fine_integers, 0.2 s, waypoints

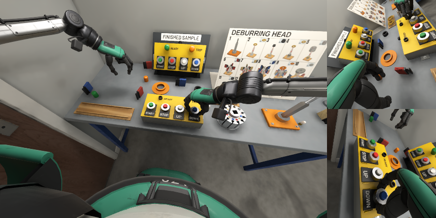R 396 -73 71, 0 0 -100, 57 82 0, 32, tips 7 24 123, 23 66 124, 10 75 126, -10 40 61, -21 39 56. L 538 283 134, -1 0 -100, -37 93 1, 46, tips 15 -16 124, 24 -77 126, 6 -77 126, -10 -40 66, -21 -39 60. Base. Head 9 49. Camera 120 13 464, 56 10 -82, 15 -99 -1
39622,-7278,7141,9292,29988,69,3185,719,2364,12328,2330,6589,12402,1034,7510,12588,-971,3981,6127,-2077,3918,5586,53764,28321,13402,5867,-30818,-88,4607,1513,-1631,12438,2420,-7733,12576,564,-7744,12584,-1018,-3994,6570,-2144,-3896,5955,0,0,0,1490,8586

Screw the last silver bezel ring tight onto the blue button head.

40046,-7505,7207,15358,27384,44,0,1781,5654,11171,2181,5354,12048,562,5302,11785,-971,4031,5833,-2001,3914,5458,53850,28247,13366,5865,-30813,-106,4576,1575,-1622,12432,2419,-7775,12576,566,-7682,12582,-1021,-3999,6585,-2065,-3910,5943,13,-5,0,1481,8571
